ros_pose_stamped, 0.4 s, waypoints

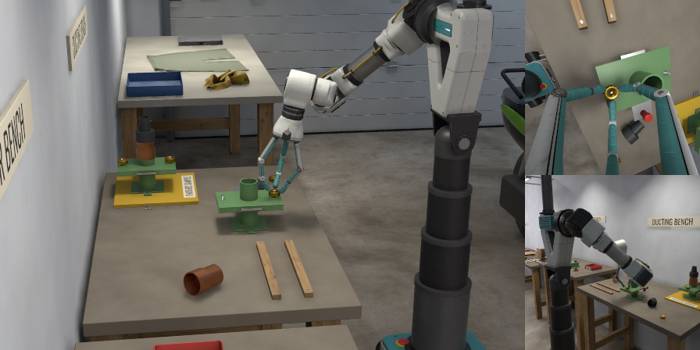R 488 -70 928, 22 -1 -98, 66 -74 16, 30, tips 0 -22 198, 19 10 199, -18 11 198. Camera 922 1996 1707, -18 -93 -33, -98 19 0
pose: {position: {x: 0.4884, y: -0.0704, z: 0.9281}, orientation: {x: 0.926, y: 0.360, z: 0.102, w: 0.045}}
gripper: {position: 0.0301}
thumb: {thumb_x: 0.0000, thumb_y: -0.0217, thumb_z: 0.1985}
index: {index_x: 0.0192, index_y: 0.0105, index_z: 0.1992}
middle: {middle_x: -0.0178, middle_y: 0.0106, middle_z: 0.1979}

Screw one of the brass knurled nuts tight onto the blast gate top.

pose: {position: {x: 0.4871, y: -0.0717, z: 0.9283}, orientation: {x: 0.604, y: 0.790, z: 0.065, w: 0.086}}
gripper: {position: 0.0351}
thumb: {thumb_x: 0.0000, thumb_y: -0.0232, thumb_z: 0.1990}
index: {index_x: 0.0212, index_y: 0.0115, index_z: 0.1992}
middle: {middle_x: -0.0204, middle_y: 0.0116, middle_z: 0.1989}
